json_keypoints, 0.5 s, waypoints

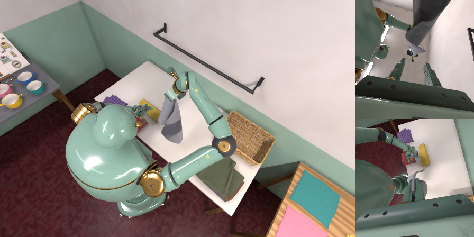R 381 -8 582, 1 47 -88, 100 0 1, 3. L 369 172 271, 1 -71 70, 100 0 -1, 49. Base. Camera -42 -366 1288, 42 29 -86, 64 -76 6
{"right": {"points": [380.2, -63.8, 688.2, 369.3, -7.6, 582.1, 392.5, -7.5, 582.3]}, "left": {"points": [368.2, 257.0, 186.7, 403.7, 171.7, 270.6, 334.8, 171.4, 271.1]}, "base": [0.0, 0.0, 0.000]}

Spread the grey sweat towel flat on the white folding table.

{"right": {"points": [380.0, -63.8, 688.4, 370.1, -7.6, 582.3, 391.6, -7.5, 582.5]}, "base": [0.0, -0.1, 0.000]}
